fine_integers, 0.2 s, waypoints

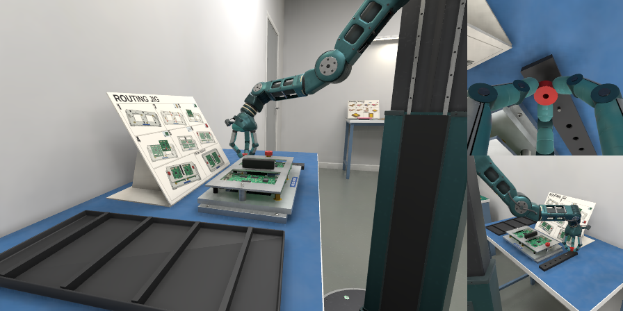R 265 -463 42, 0 0 -100, -95 32 0, 19, tips 0 -17 151, 16 9 151, -16 9 152. Base. Camera 839 264 232, -57 -80 -21, -81 58 -2
26548,-46307,4179,18239,-25547,-22,1942,0,-1737,15124,1608,928,15148,-1567,904,15161,0,0,0

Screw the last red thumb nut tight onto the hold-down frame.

27117,-45595,8153,18906,-25078,-17,501,0,11,14162,-664,-377,13680,710,-403,13687,-3,0,3
